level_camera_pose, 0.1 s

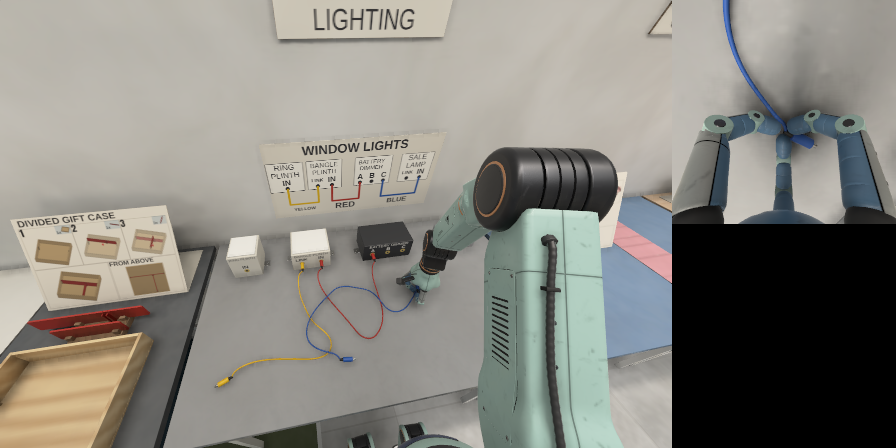R 279 705 407, 0 100 0, 22 0 98, 11, tips 0 -12 132, 11 6 132, -13 7 132. Base. Head -9 43. Camera 704, 0 68 73, 100 0 0
R570676352500600500522500598011t500500500i500500500m500500500 B500500500 E500500

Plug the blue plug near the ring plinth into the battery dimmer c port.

R570675352500600500522500598000t500502499i496498498m505498498
